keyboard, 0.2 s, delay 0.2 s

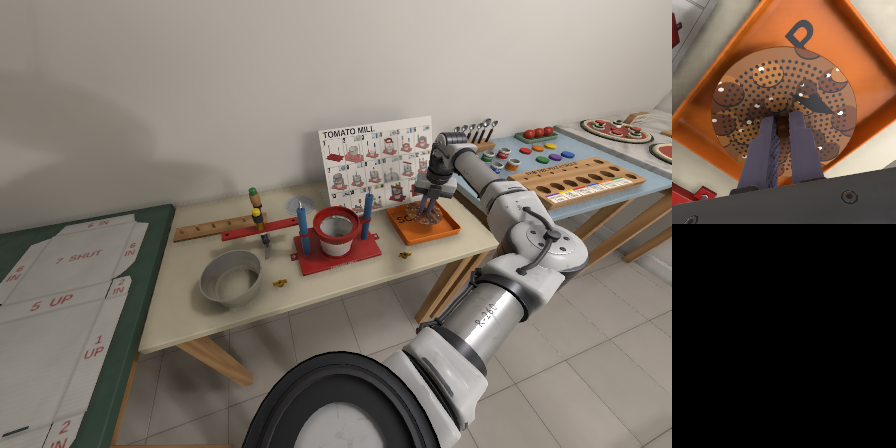R 299 500 560, 0 100 0, 95 0 -30, 11. Camera 567, 0 71 70, 100 0 0

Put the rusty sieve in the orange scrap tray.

> f9 s3 x11
